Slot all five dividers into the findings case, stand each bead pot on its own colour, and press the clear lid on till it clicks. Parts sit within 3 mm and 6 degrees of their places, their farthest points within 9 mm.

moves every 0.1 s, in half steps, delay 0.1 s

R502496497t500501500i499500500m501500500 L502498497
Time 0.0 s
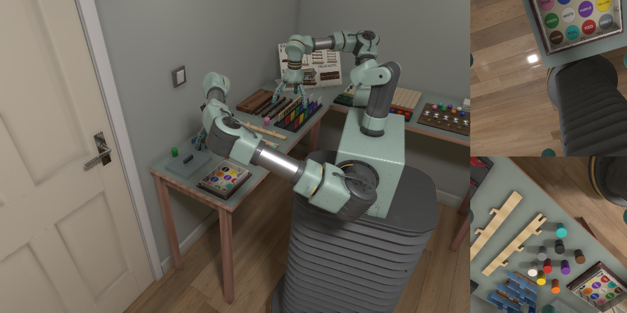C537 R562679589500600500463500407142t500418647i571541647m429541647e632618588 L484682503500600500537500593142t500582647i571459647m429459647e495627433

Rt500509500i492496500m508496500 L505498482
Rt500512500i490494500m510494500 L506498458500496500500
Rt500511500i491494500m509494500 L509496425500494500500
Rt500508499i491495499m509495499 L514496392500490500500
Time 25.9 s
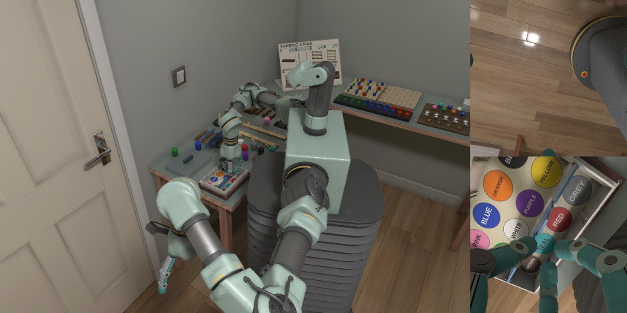C537 R494730524500600500583501444017t500480649i513507647m487507646e517672590 L473681370500600500481500598142t500582647i571459647m429459647e516646320

hold
hold
R502498501
hold
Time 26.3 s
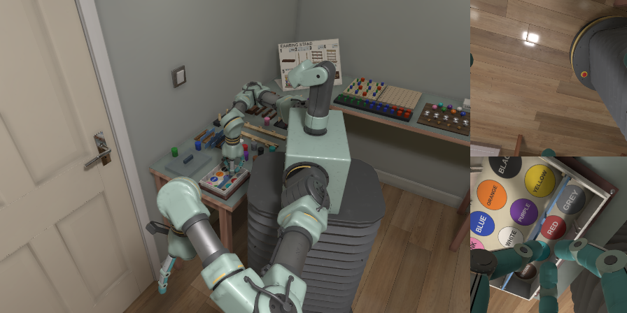C537 R495731526500600500583500444014t500485646i513507647m487507646e520673591 L473681370500600500481500598142t500582647i571459647m429459647e516646320

hold
R501498503
R499502504
R497504505
R499508504
R501508503
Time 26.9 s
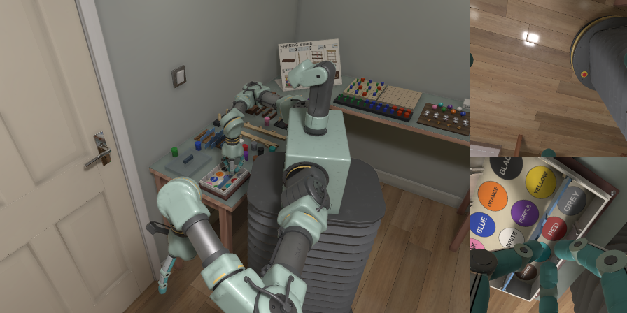C537 R495731526500600500583500444014t500485646i513507647m487507646e520673592 L473681370500600500481500598142t500582647i571459647m429459647e516646320

R502510501
R502510501
R503512499t500500501
hold
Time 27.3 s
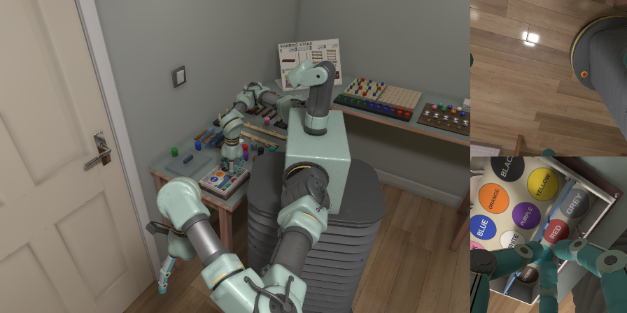C537 R495732527499600500583501444013t500486645i513507647m487507646e521673592 L473681370500600500481500598142t500582647i571459647m429459647e516646320

Rt500498502
R504510501
Rt500495503
hold
Rt500494504
R506508502t500493504
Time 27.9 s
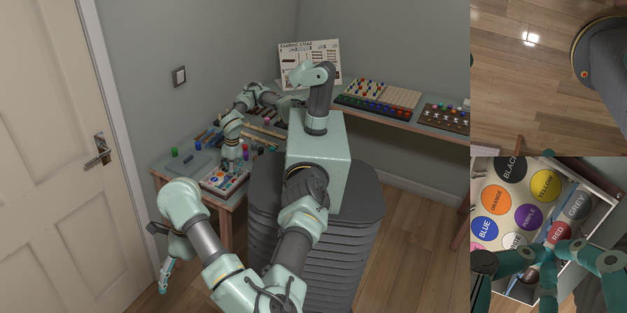C537 R494733527499600501583501444012t500488645i513507647m487507646e520673592 L473681370500600501481500598142t500582647i571459647m429459647e516646320

R507498504
R510486514t500492504
R518484538t500492504
R524488562498500499500t500494502
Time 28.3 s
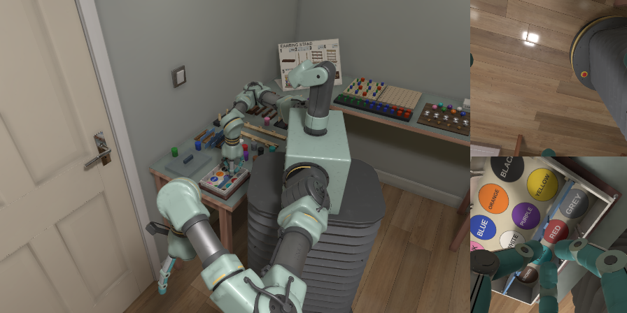C537 R495732527499600501583501444016t500483648i513507647m487507646e521673592 L473681370500600501481500598142t500582647i571459647m429459647e516646320

R525500560t500501499
R519508544t500504497
R511510524t500505498
hold
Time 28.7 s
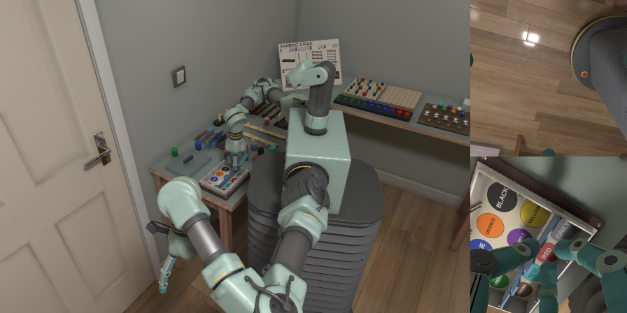C537 R499732536500600500583500444016t500483647i513507647m487507646e532670597 L473681370500600500481500598142t500582647i571459647m429459647e516646320

hold
hold
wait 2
R502500501t500506500i495497500m504498501
R501504503
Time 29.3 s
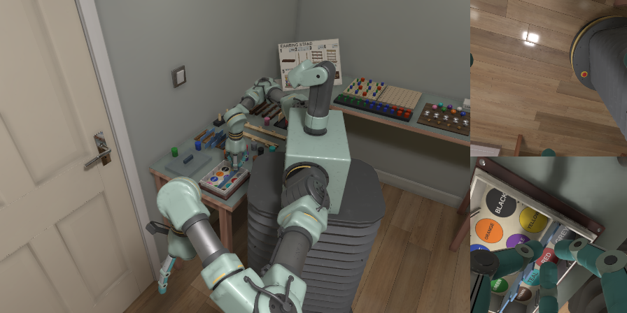C537 R499733537500600500583500444014t500485647i513507647m487507646e533671598 L473681370500600500481500598142t500582647i571459647m429459647e516646320

R501508506t500506499i495497499m504498500
R501510506t500506499i494497499m506497499
R502510504t500505500i495497500m506497500
R502510501m505497500
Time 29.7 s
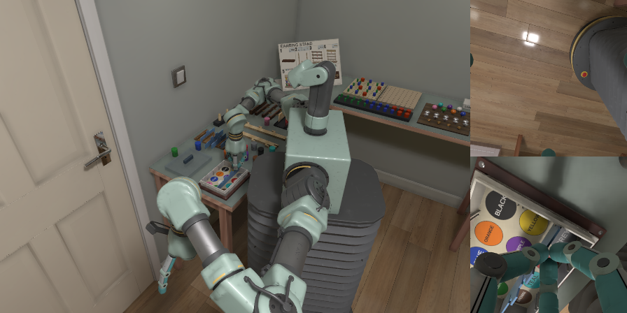C537 R498734537500600500583500444002t500492646i508505647m491505647e534671598 L473681370500600500481500598142t500582647i571459647m429459647e516646320

R503510499t500504498i495497497m505497497
R503512499t500506497i493496496m506496496
R503512499t500508496i490494494m510494494
R503516499
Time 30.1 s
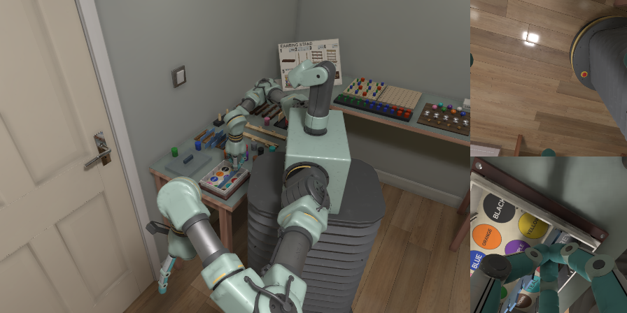C537 R498735538500600500583500444000t500494647i506504647m493504647e534672598 L473681370500600500481500598142t500582647i571459647m429459647e516646320

R503516499
Rt500508496i489493494m511493494
Rt500509496i488493493m512493493
Rt500507497i490494495m509494495
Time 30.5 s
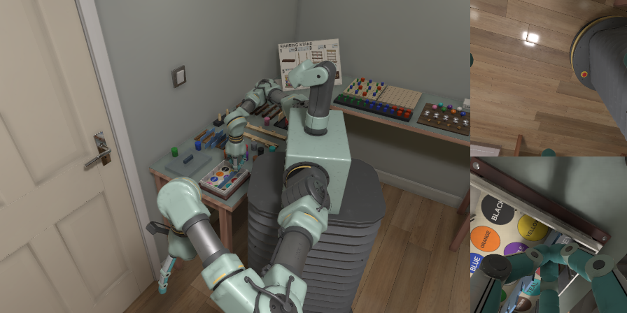C537 R498737538500600500583500444000t500494647i506504648m494504647e534673598 L473681370500600500481500598142t500582647i571459647m429459647e516646320

hold
R503506499
R503504499t500508496i489493493m510493494
R503494499m511493493
R503480499t500510495i487492492m512492492
R503470499t500511494i486491491m513491491
R503464499m514491491
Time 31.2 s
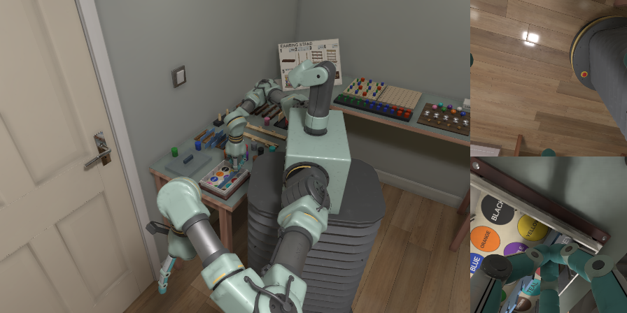C537 R499736537500600500583500444000t500494647i506504648m494504648e534672598 L473681370500600500481500598142t500582647i571459647m429459647e516646320

R503470499t500512494i484490490m515490490
Rt500513493i483490489m516490489
R502492501t500514492i483489488m517489488
hold
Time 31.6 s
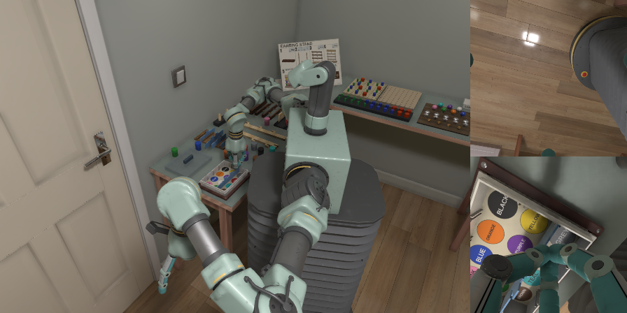C537 R499732537500600500583500444000t500494647i506504648m494504647e534670598 L473681370500600500481500598142t500582647i571459647m429459647e516646320

Ri482489487m518489488
Rt500513493i484490489m516490489
Rt500506497i492495495m508495495
Rt500503498i495497497m505497497
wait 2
R489498481
R474498459
